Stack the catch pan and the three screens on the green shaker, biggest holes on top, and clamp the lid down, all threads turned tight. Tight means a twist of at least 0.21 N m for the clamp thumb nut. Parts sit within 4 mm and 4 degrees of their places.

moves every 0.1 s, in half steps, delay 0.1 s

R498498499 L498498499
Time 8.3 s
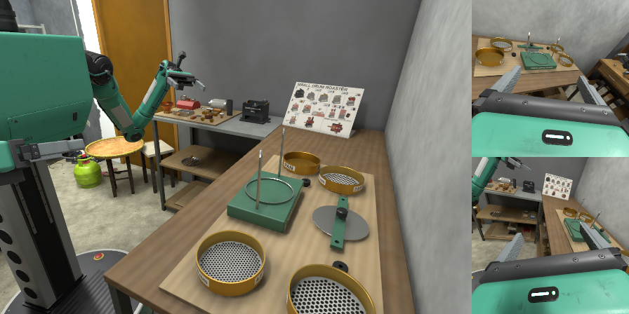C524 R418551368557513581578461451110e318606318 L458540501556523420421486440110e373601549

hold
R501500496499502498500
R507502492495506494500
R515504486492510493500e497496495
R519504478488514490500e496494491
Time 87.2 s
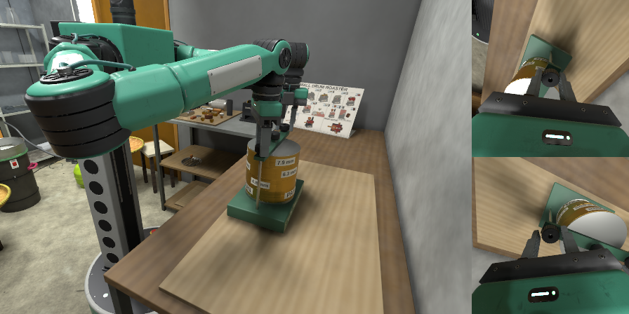C524 R520561392500600500488500599041e451522331 L541561438499600499599501483031e528519530

R497498503498592499500 L497498503499590498500
R499498504500608500500 L499498504499608498500
R499498502500608500500e502496501 L499498504499610498500
R499498502498610499500 L499498502499610498500
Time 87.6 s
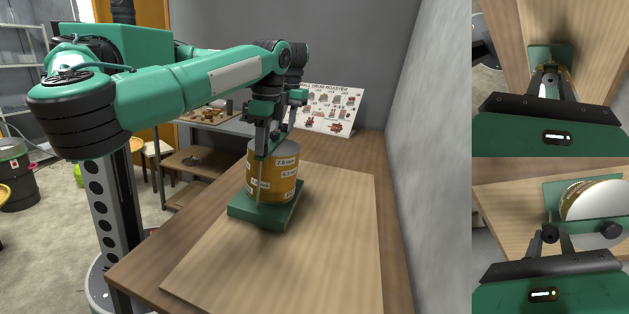C524 R519561392500600500546500589031e451523331 L541561438499600499572500431031e528518531

R499498502498610499500 L499498502499610498500
R499498502498612499500 L499498502499612498500
R499498504498610499500 L499498502499610498500
R499498504498612499500 L499498502497612497500
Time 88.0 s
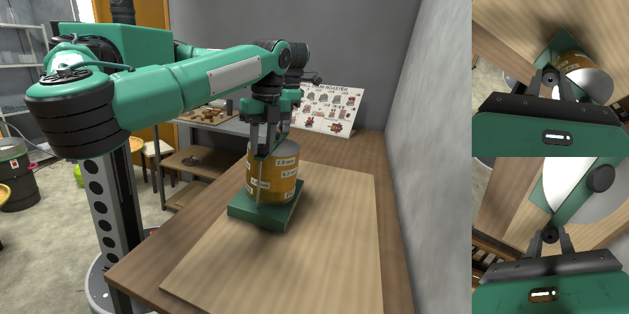C524 R519561392500600500599500515031e451523331 L541561438499600500487500401031e528517530

R499498504498610499500 L499498502496610499500
R499498504498612501500 L499498502496612499500
R499498502498610501500 L498498501496610499500
R499498502498610499500 L498498501498610499500
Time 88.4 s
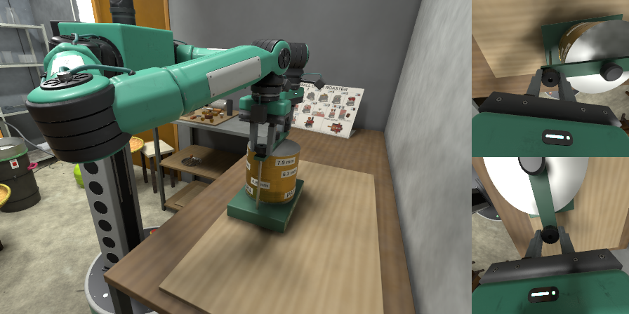C524 R519561392500600500578500437031e451524331 L541561438499600500418499443031e528516531

R499498502498610499500e505498504 L498498501498610499500
R499498502498612499500 L498498501498612499500
R499498502498612499500 L498498501498612499500
R499498502498610501500 L498498501498610499500
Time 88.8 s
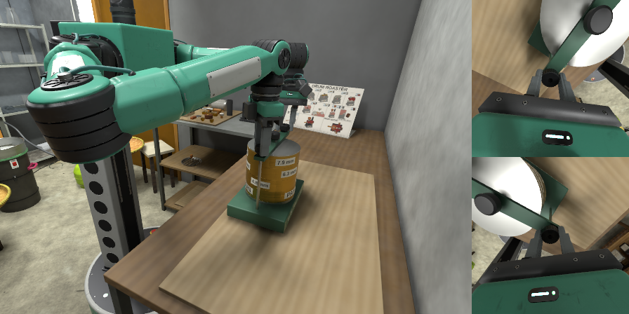C524 R519561392500600500505500400031e451524331 L541561438499600500403499524031e528515531

R499498502498610501500 L498498501498610499500
R499498502496610501500 L498498501498610499500
R499498502496610501500 L498498501498610499500
R499498502498612501500e507500504 L498498501496612499500
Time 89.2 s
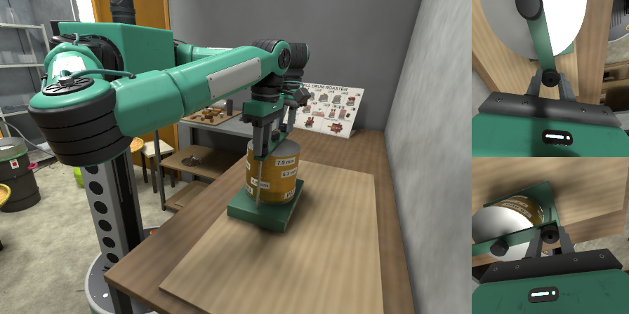C524 R519561392500600500438500422031e451525331 L541562438499600500443499582031e528514531

R499498502498610501500 L498498501496610499500
R499498502498610501500 L498498501498610499500
R499498502498608501500 L498498501498610499500
R499498502498604501500 L498498501498604499500
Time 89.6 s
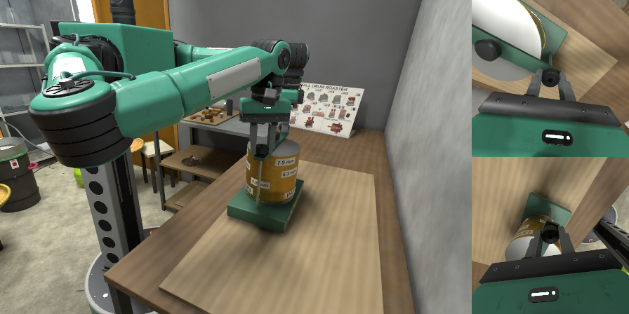C524 R519561392500600501400500494031e451526331 L541562438499600500523500597031e528514531

R499498502498592501500 L498498501498592499500
R499498502498556501500 L497498503498556499500
hold
hold
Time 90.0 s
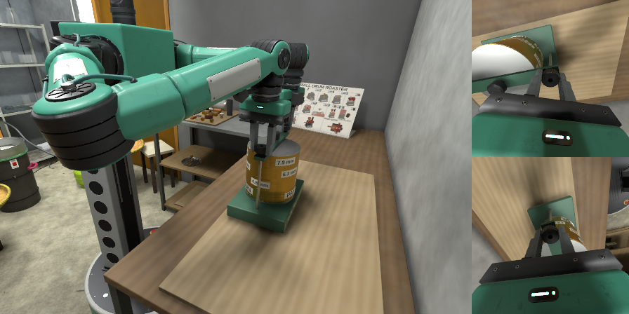C524 R519561392500600500416500554031e452527332 L541562438499600500576500565031e528514531

hold
R499498502499500502510 L498498501498500501510
hold
hold
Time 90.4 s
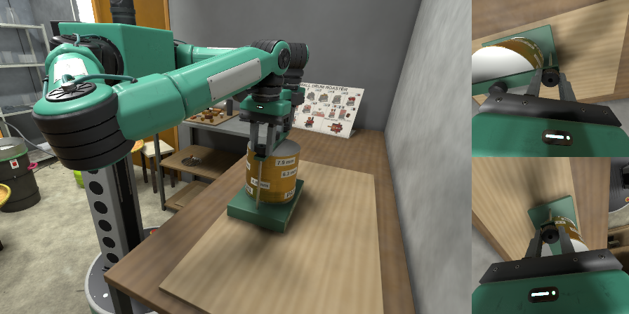C524 R519561392500600500417500555038e452527332 L541562438499600500577501564040e528514531

hold
R497498503500474500500 L499498504500474500500
R498498501500430500500 L497498503500430500500
R498498501500400500500e504490501 L497498503500400500500
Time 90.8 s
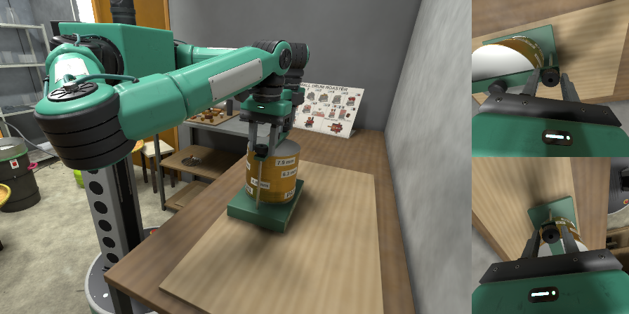C524 R520561392499600500409500542041e452527332 L541562438499600499567501574041e528514531

R497498503500390500500 L499498504500390500500
R497496503500392500500 L499498502500390500500
R499498502502390501500 L498498501499390502500
R499498502502388501500 L498498501499390502500
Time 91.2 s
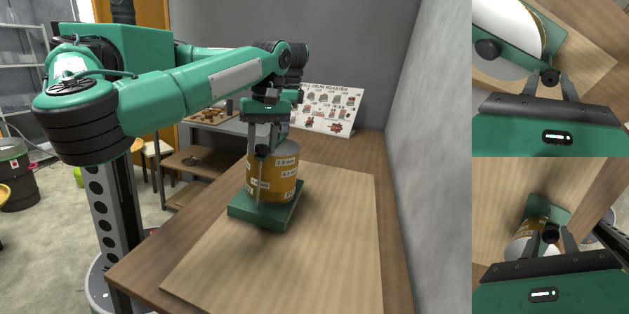C524 R519561392499600499404499473041e452525332 L541562438500600499501501600041e528514531

R497498503501388498500 L499498504500388500500
R497496503501390498500 L497498503500388500500
R498496501500390500500 L497498503499390502500
R499498502502388501500 L498498501499390502500
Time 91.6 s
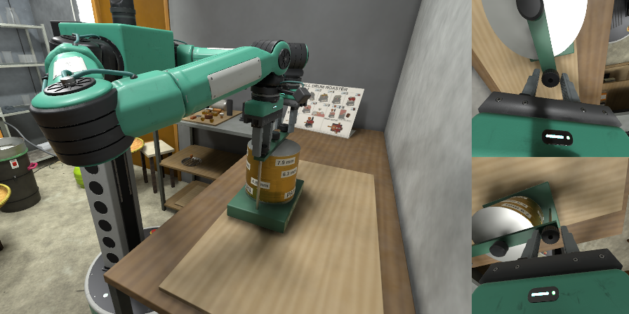C524 R519561392500600499456499410041e452525331 L541562438500600499427500568041e528515531

R499500502502390501500e502492501 L499498502500390500500
R499498502500388500500 L499498504500388500500
R497496503500390500500 L497498503499388502500
R497498503500388500500 L497498503499388502500e500512494
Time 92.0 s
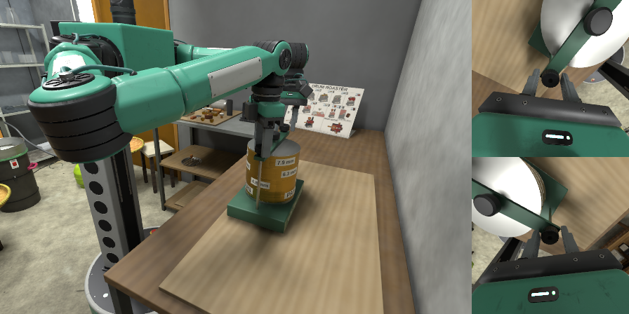C524 R520561392500600500537500407041e452524331 L541562438500600499400500492041e528515531

R499498502500388500500 L498498501501390502500
R499498502502390501500 L499500502502390501500
R498496501502390501500 L499498502500388500500
R497498503500388500500 L497498503500388500500
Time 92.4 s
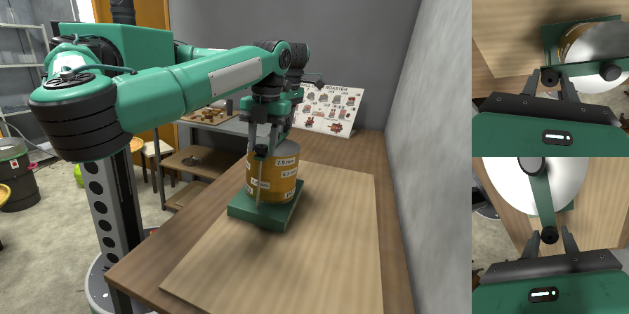C524 R520561392499600499594500465041e452524331 L541562438499600499439499420041e528516530

R499498504500388500500 L497498503500388500500
R499498504502390501500e502494501 L499498504500390500500
R498498501502390501500 L499498502499390502500
R498496501500390500500 L498498501499390502500
